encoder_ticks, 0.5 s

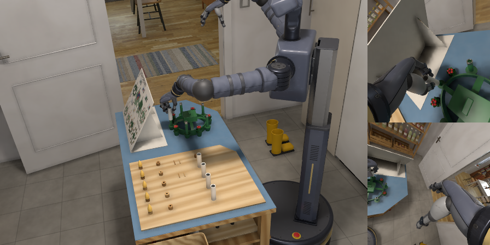R joints 125 45 -82 107 -89 97 -118, 481 -167 481, 0 0 -100, 100 0 0, 96, tips 15 -12 123, 21 106 124, 4 106 125, -13 107 122, -28 104 102. L joints 92 38 -109 94 54 -53 69, 629 164 115, 0 0 -100, -100 5 0, 14, tips 16 -32 124, 23 -60 125, 7 -61 125, -10 -43 56, -22 -42 51. Torso joints 743. Base. Camera -154 1746 1161, 35 -77 -54, -93 -36 -8
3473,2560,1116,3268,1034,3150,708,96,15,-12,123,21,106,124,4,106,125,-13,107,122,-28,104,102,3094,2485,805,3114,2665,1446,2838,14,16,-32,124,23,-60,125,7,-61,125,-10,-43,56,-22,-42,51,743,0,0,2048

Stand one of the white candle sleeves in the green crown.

3473,2560,1116,3268,1034,3151,707,96,15,-12,123,21,106,124,4,106,125,-13,107,122,-28,104,102,3054,2470,784,3087,2616,1482,2872,0,16,-39,122,23,-58,125,6,-56,123,-10,-43,55,-21,-42,51,743,0,0,2048
